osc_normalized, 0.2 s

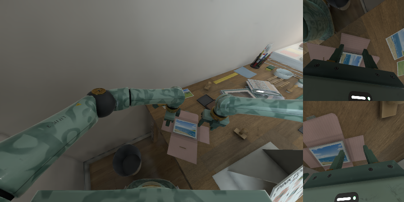R 415 -311 51, 1 3 -100, -32 -95 -3, 58. L 455 -102 59, 1 0 -100, 95 -31 1, 58. Base. Head 0 50. Camera 155 0 588, 64 0 -77, 0 -100 0

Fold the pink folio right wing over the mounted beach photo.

[-0.023, -0.030, -0.045, 0.014, -0.013, 0.000, -0.06, 0.032, 0.111, -0.080, -0.002, 0.010, 0.000, -0.05, 0.000, 0.000, 0.000, 0.000, 0.000]
